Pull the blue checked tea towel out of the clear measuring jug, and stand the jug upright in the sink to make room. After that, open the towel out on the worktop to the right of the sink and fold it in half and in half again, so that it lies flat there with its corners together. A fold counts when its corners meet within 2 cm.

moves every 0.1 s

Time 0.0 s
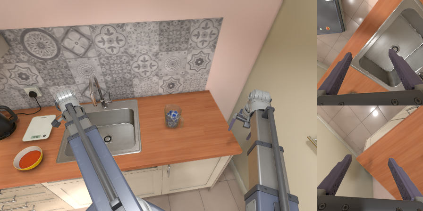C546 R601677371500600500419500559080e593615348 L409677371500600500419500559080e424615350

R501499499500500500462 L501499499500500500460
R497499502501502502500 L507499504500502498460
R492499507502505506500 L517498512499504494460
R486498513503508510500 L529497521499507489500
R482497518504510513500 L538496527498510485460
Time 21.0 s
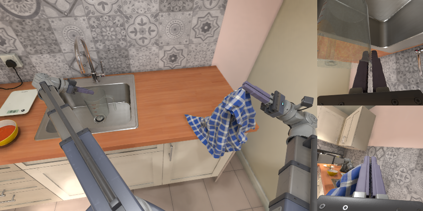C546 R573589361415459533543481588002e613615319 L409656426559566546432511572006e388615378

hold
hold
hold
R501499500 L502497499
L503497499
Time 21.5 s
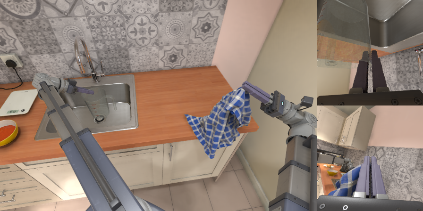C546 R573589362415459533543481588002e613615320 L409656426559566546432511572006e389615378

hold
hold
hold
hold
hold
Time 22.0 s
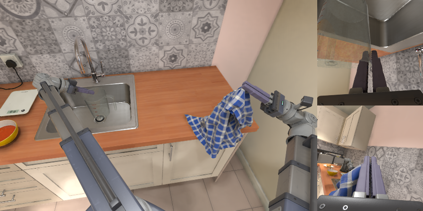C546 R573589362415459533543481588002e613615320 L410656426559566546432511572006e389615378

hold
hold
hold
hold
hold
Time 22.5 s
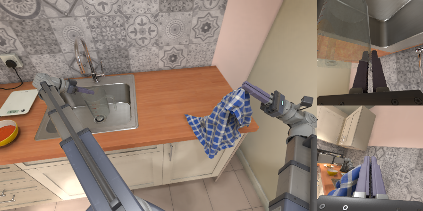C546 R573589362415459533543481588002e613615320 L410656426559566546432511572006e389615378

hold
hold
hold
hold
hold
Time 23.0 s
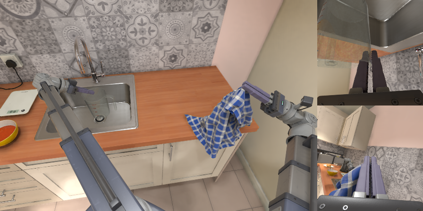C546 R573589362415459533543481588002e613615320 L410656426559566546432511572006e389615378

hold
hold
hold
hold
hold
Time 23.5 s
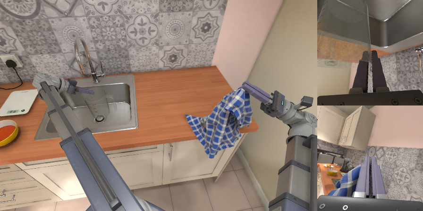C546 R573589362415459533543481588002e613615320 L410656426559566546432511572006e389615378

hold
hold
hold
hold
hold
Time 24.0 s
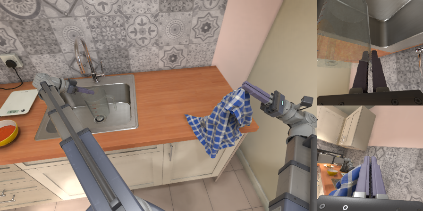C546 R573589362415459533543481588002e613615320 L410656426559566546432511572006e389615378

hold
hold
hold
hold
hold
hold
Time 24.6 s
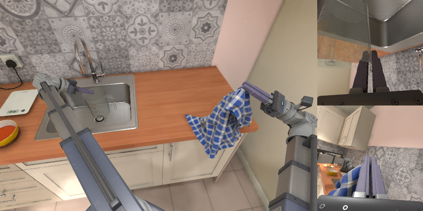C546 R573589362415459533543481588002e613615320 L410656426559566546432511572006e389615378

hold
hold
hold
R501502499e500503500 L501501499e500503500
R501507499e500509500 L501506499e500509500
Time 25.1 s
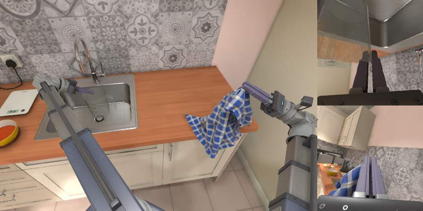C546 R573589362415459533543481588002e613614320 L410656426559566546432511572006e389614378

R501514499e500515501 L501513499e500515500
R501520499e501520500 L501519500e500520500
R501526499e501523500 L501525500e501523501
R501530499e502524500 L501529499e502524502
R501528499e501524500 L501527499e501524500
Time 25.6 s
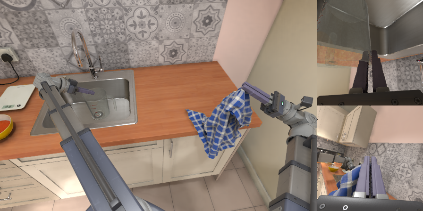C546 R573590362414461533543481588002e613613320 L410657426558567545432511572006e389613379

R501526499e501523501 L501525499e500523500
R501524499e501523501 L500524499e500523500
R501525500e501523501 L500525499e500523500
R501525500e501523501 L501524499e500523500
R501526499e501523500 L501525499e501523500
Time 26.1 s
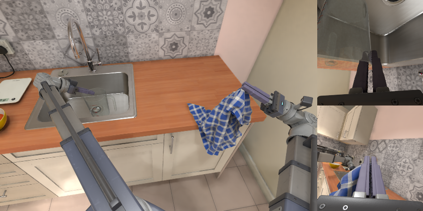C546 R573590362414461533543481588002e613615320 L410657427558567545432511572006e389615379

R501526499e501523500 L501525499e500523500
R501525499e501523500 L500525499e500523500
R501525499e500524500 L501524499e500524500
R501525499e500523500 L501524499e500523500
R501524499e500524500 L501523499e500524500
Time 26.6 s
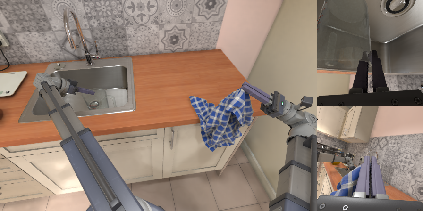C546 R573590362414461533543481588002e613613320 L410657426558567545432511572006e389613379

R501520499e499523501 L500520500e498523499
R501514499e499519501 L500514499e498519499
R501507499e500509501 L500506499e499509499
hold
hold
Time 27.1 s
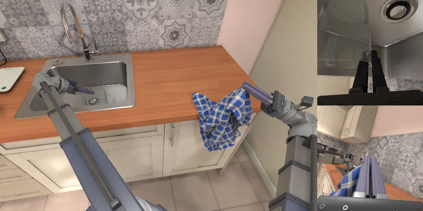C546 R573589362415459533543481588002e613615320 L409656426559566546432511572006e389615378

L501498500500500500523
hold
hold
hold
L501499499
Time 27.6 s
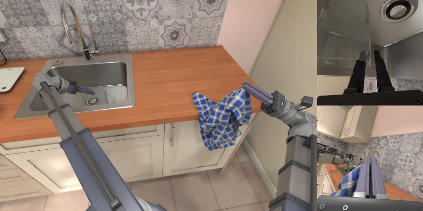C546 R573589362415459533543481588002e613615320 L410656427559566546432511572021e389615378

hold
hold
hold
hold
hold
hold
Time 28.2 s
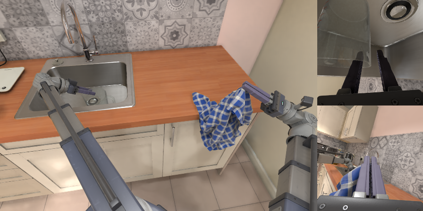C546 R573589362415459533543481588002e613615320 L410656427559566546432511572029e389615378

hold
L500499499
hold
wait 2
R501499500 L500498500
R501495500e500496501 L500494500e499496500
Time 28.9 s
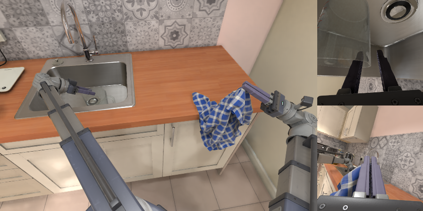C546 R573589362415459533543481588002e613615320 L409656426559566546432511572029e389615378

R501488500e500489501 L500488499e500489500
R501480499e500482500 L501480499e500482499
R501474499e499478500 L501473499e499478499
R501468499e498476501 L501467500e498476498
R500469499e498476501 L500469500e498476498
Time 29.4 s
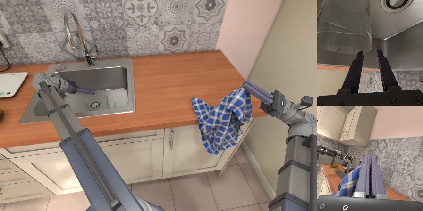C546 R573588362415458533544481588002e613616320 L409655427560564547432511572029e388616378

R501473499e499477500 L500472499e499477499
R501474499e500477500 L501473499e500477499
R501473499e500477501 L501472499e500477499
R501473499e500477501 L501472500e500477500
R501473500e500477501 L501472500e500477500
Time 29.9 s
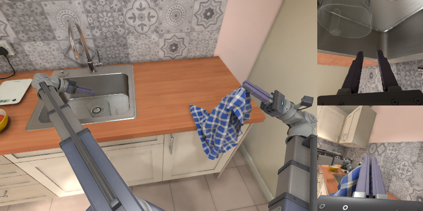C546 R573588362415458533544481588002e613616320 L409655426560565547432511572029e388616378

R501474500e500477501 L501474500e500477500
R501478499e501477500 L501477499e502477501
R501485499e501482500 L500484499e502482501
hold
hold
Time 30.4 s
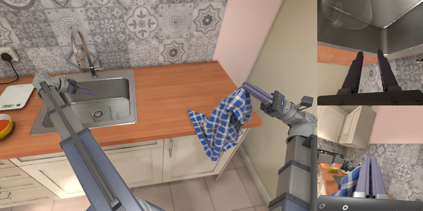C546 R573589362415459533543481588002e613615320 L409656426559566546432511572029e389615378

hold
hold
hold
hold
hold
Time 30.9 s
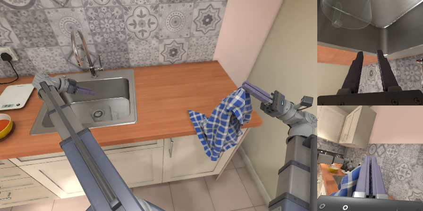C546 R573589362415459533543481588002e613615320 L409656426559566546432511572029e389615378

hold
hold
hold
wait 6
L504497499497501497500
L508495498493502493500
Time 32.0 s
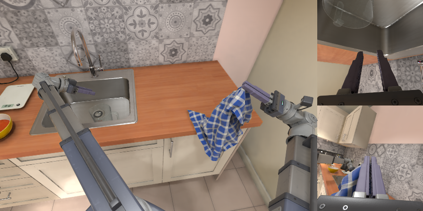C546 R573589362415459533543481588002e613615320 L410656426562565544433515572029e388615379

L514494498489503490500
L521494496486503489500
L532495494484502490500
L541495492483500491500
L549496491482498492500
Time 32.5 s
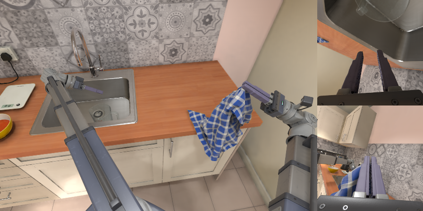C546 R573589362415459533543481588002e613615320 L425654424574562526439544566029e392615387

L552497491481497493519
L555497490480497494500
L555497490481496495500
L555498490481496497500
L555498490481496498500
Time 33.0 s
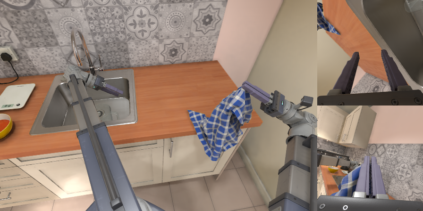C546 R573589362415459533543481588002e613615320 L449654420578562511441567545047e413615391

L556498490480496498500
L556498490480496499500
L556498490480496500500
L556498490481496500500
L556498490481496501500
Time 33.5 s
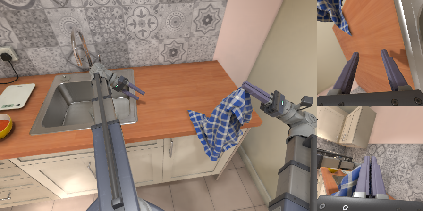C546 R573589362415459533543481588002e613615320 L478653415578562495439578515048e437615394

L555499490481496502500
L555499491481496504500
L555499491481495504500
L554500490481495505500
L554500490482496506500
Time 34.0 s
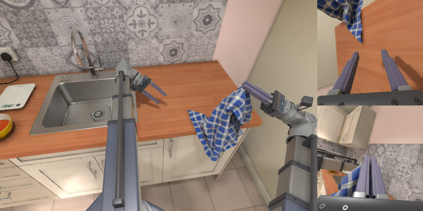C546 R573589362415459533543481588002e613615320 L508654410575563478434572481048e462615398

L553501491482496508500
L553502491482496509500
L550504491484497511500
L546505491485497512500
L541507492487498514500
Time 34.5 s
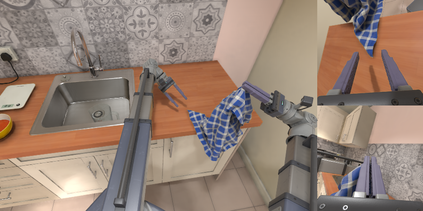C546 R573589362415459533543481588002e613615320 L534657406564567463424550458048e489615403

L534510494489499515500
L527512495491501517500
L520513496493501518500
L514511497496501515500
L510507498498501511500
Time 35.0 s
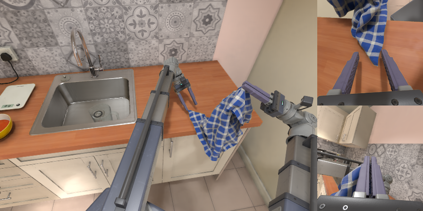C546 R573589362415459533543481588002e613615320 L545663404545576454414523454048e511615408

L505503498499501506500
hold
hold
hold
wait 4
L499503500501501504500
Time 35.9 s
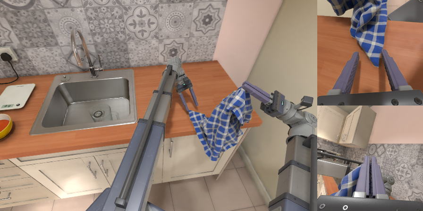C546 R573589362415459533543481588002e613615320 L546664404541578453413518455048e514615409

L499507501502502508500
L500511501505502511500
L500514500507502512500
L499515499509501513500
L500514499510501512500
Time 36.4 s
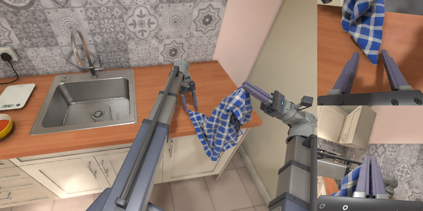C546 R573589362415459533543481588002e613615320 L546670404525588459409506458048e523615406

L500511499509501510500
L500506500507501507500
L499503500
hold
hold
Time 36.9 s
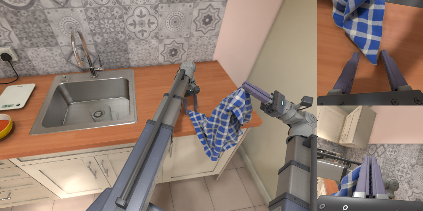C546 R573589362415459533543481588002e613615320 L546673404514594468409500460048e528615401

L500499500500500500460
L500499499500500500460
L500499499500500500460
hold
L500499500500500500460
L501499500500500500464
hold
